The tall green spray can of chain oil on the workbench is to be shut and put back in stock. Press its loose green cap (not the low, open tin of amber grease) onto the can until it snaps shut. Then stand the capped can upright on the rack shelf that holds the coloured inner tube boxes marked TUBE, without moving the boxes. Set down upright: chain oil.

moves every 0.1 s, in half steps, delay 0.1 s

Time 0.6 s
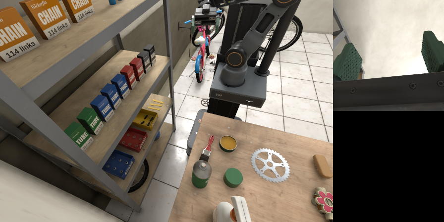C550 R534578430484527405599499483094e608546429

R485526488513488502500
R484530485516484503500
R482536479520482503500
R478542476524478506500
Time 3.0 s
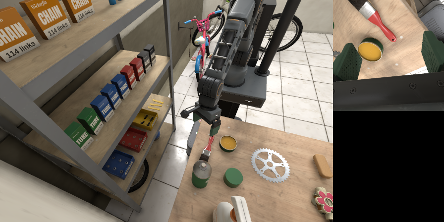C550 R528643347497598481447514584094e567549416

R570528417493448522500
R569524428492454518500
R567520439493460515500
R559516451494466513500
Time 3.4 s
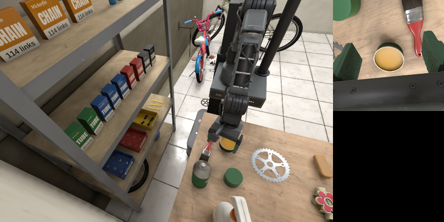C550 R545650326489596473415505553094e572554406

R548512463495472508500
R537510474496480506500
R524506483497486503500
R512502491
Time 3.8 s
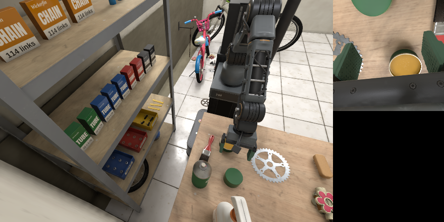C550 R554652319488594468407500536094e575556401

R502500499498500501500
hold
R500500500500500500500
hold
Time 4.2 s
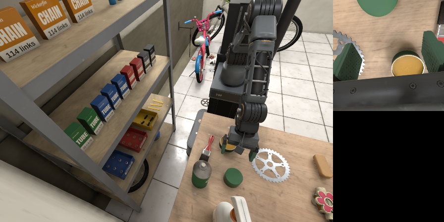C550 R555652318488593467406500534094e576556400

R497504491500500500488
R492510473
R488520455498500501500
R486528443
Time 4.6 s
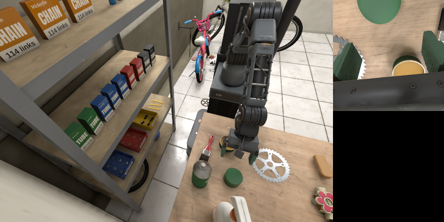C550 R554654314488593467406500534093e575558398

R486532443496500501500
R487534454
R489534464
R492534471
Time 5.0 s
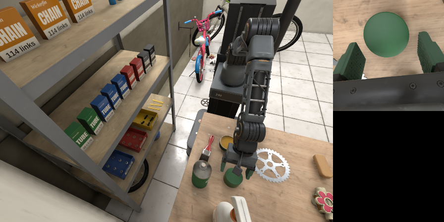C550 R551661303487593465406500534082e573567389

R494536477
R494536483
R497526491
R499510496
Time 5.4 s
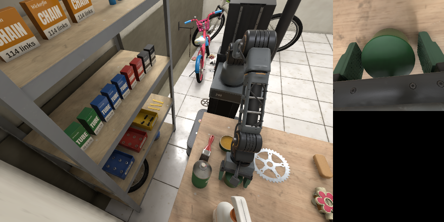C550 R550669298487593465406500534082e572574383

hold
R500500500
hold
R500500500500500500474
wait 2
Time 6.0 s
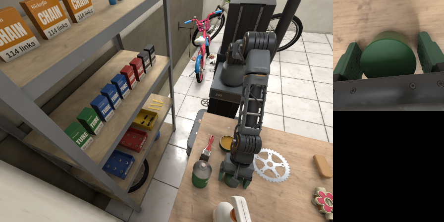C550 R550669298487593465406500534082e571575382

hold
hold
hold
hold
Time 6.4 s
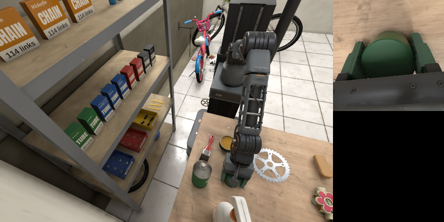C550 R550669298487593465406500534062e571575382

hold
hold
R500500500500500500497
R500486500
R498462501
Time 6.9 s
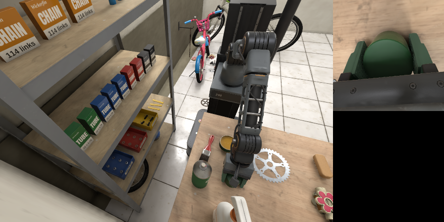C550 R550669298487593465406500534058e571575382

R496434499
R490414497
R485402495
R481396494
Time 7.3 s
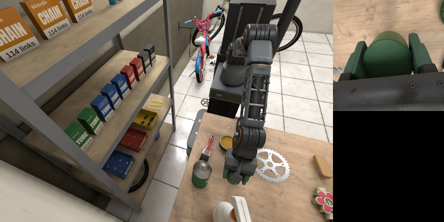C550 R549656298487593465406500534058e572570387

R479398495
R478402493
R479416495
R483436495
